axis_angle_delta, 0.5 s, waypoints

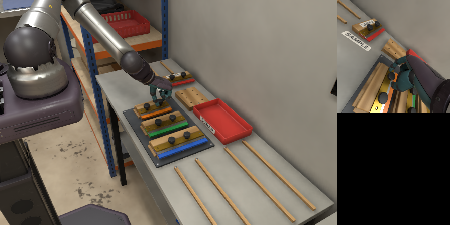R 467 101 906, 0 0 -100, 100 0 0, 13, tips 3 26 124, 28 64 125, 7 45 69, -10 42 62, -21 41 56. Base. Camera 76 -731 1552, 36 71 -61, 89 -46 0

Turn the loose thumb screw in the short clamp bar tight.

position: 0.0 0.0 0.0; gripper: 0.0; thumb: 0.9 1.5 -0.1; index: -0.3 -1.6 -0.3; middle: 0.0 0.0 0.0; ring: 0.0 0.0 0.0; little: 0.0 0.0 0.0
base: 0.0 0.0 0.0
